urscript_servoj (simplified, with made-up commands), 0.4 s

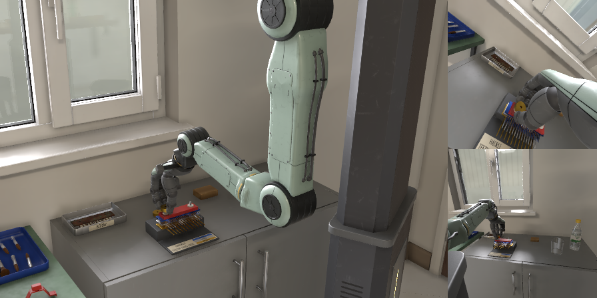R joints 23 -8 110 -3 -65 5, 499 -163 906, 0 0 -100, 89 -46 0, 20, tips 19 35 148, 31 75 150, 8 75 150, -14 52 68. Torso joints 795. Base. Camera -319 1050 1653, 43 -83 -36, -88 -47 2
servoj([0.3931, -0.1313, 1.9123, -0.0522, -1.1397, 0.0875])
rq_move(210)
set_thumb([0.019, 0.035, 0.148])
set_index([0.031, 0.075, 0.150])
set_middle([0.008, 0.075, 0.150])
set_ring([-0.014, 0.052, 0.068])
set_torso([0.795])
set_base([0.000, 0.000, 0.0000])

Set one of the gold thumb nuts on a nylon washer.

servoj([0.3930, -0.1312, 1.9115, -0.0524, -1.1380, 0.0878])
rq_move(175)
set_thumb([0.019, 0.026, 0.149])
set_index([0.031, 0.085, 0.150])
set_middle([0.008, 0.085, 0.150])
set_ring([-0.014, 0.050, 0.071])
set_base([0.000, 0.000, 0.0005])
